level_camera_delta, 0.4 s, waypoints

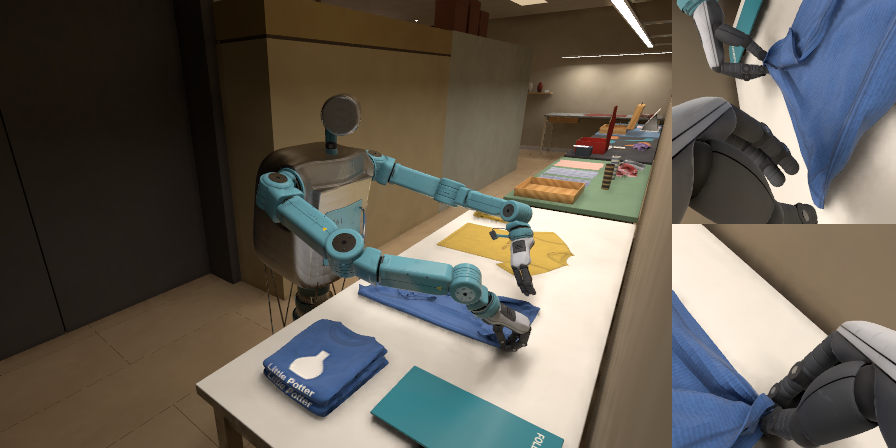R 403 592 771, 12 97 23, 94 -4 -33, 0, tips 14 40 125, 22 50 126, 6 45 124. L 542 551 971, 37 91 -21, 49 0 87, 28, tips 15 -25 125, 21 -68 126, 4 -69 125. Base. Camera 1413, 0 34 94, 100 1 0

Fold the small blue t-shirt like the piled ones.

R500500500t506534483i496476487m499492495 L500522495500504500499t500500500i500499500m501500500
